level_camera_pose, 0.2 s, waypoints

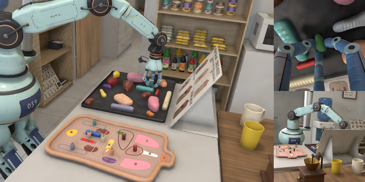R 125 558 1261, -1 100 0, 92 1 38, 19, tips 0 -17 146, 17 9 147, -14 7 147. Base. Camera 582, 4 43 90, 100 -8 0
R531640565499600500592501538019t500500500i500500500m500500500 B500500500

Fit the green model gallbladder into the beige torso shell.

R528629556499600500599501511004t500505498i491495496m509498496
